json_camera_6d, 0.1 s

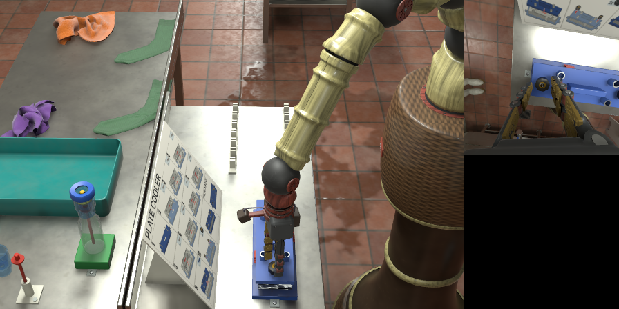R 105 256 1552, 1 76 65, -16 -64 75, 44. Base. Camera 2160, -1 -76 -65
{"arm": {"position": [0.105, 0.256, 1.552], "rotation": [-0.988, 0.106, -0.115, -0.156, -0.638, 0.754], "gripper": 0.044}, "base": [0.000, 0.000, 0.000]}

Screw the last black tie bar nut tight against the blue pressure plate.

{"arm": {"position": [0.106, 0.265, 1.560], "rotation": [-0.934, 0.238, -0.267, -0.358, -0.602, 0.714], "gripper": 0.022}, "base": [0.000, 0.000, 0.000]}
